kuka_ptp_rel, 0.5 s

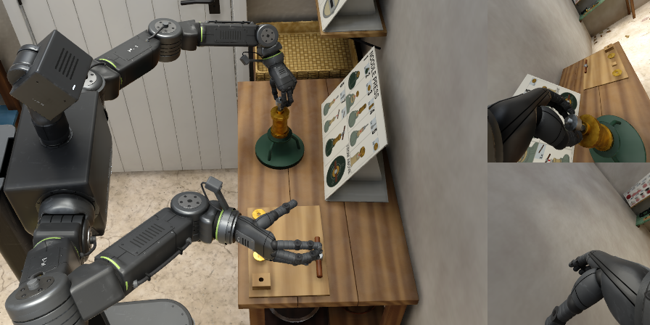R joints -8 125 21 135 -153 71 15, 526 -302 626, 96 27 -4, 27 -96 2, 81, tips 13 -10 103, 18 89 104, 3 90 105, -11 90 102, -24 88 86. L joints 75 57 -86 51 126 -67 -78, 576 422 229, -1 0 -100, -50 87 1, 27, tips 13 -19 104, 20 -59 105, 6 -59 105, -8 -33 49, -18 -33 45. Torso joints 852. Base. Camera 410 -873 1473, 2 65 -76, 100 -8 -4

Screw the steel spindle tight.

R: PTP_REL {A1 -0.24, A2 0.17, A3 0.12, A4 -0.40, A5 0.10, A6 -0.27, A7 -0.02}
L: PTP_REL {A1 10.34, A2 8.47, A3 -16.09, A4 27.16, A5 -49.37, A6 20.78, A7 91.99}
L: GRIP(33.5)
L: SET_thumb({thumb_x -0.5, thumb_y 1.3, thumb_z 0.0})
L: SET_index({index_x 0.0, index_y -1.0, index_z 0.0})
L: SET_middle({middle_x 0.0, middle_y -2.6, middle_z 0.0})
L: SET_ring({ring_x 0.1, ring_y 0.1, ring_z 4.3})
L: SET_little({little_x -0.2, little_y 0.0, little_z 2.9})
SET_torso({t1 -1.1})
